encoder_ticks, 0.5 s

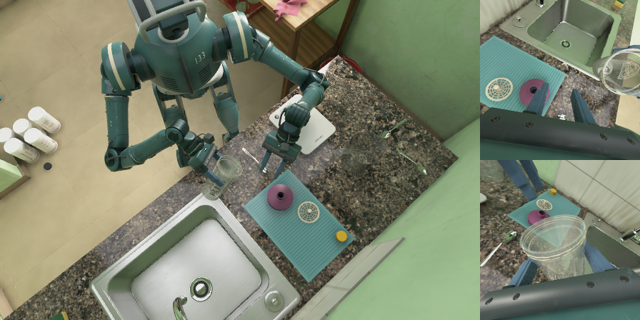R joints 59 19 -53 119 -147 82 0, 495 33 1054, 69 50 -53, 73 -44 53, 78. L joints 59 45 -31 106 -102 84 -3, 532 181 1071, 47 -52 -71, -74 -67 0, 42. Torso joints 363. Base. Camera 819 43 2074, -33 5 -94, 27 96 -4
2724,2267,1448,3406,378,2978,2053,78,2716,2563,1697,3259,886,3008,2016,42,363,0,0,2048

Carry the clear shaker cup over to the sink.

2566,2292,1573,3418,443,2775,2142,64,2662,2607,1702,3120,786,2903,2004,42,363,0,0,2048
